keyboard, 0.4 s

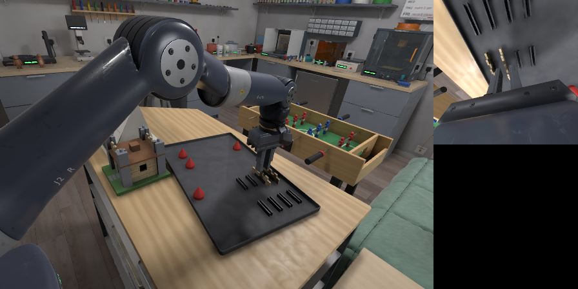R 159 375 543, 0 100 0, -88 0 -47, 17. Base. Camera 429, 3 50 87, 100 -6 0

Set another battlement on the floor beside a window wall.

> f22
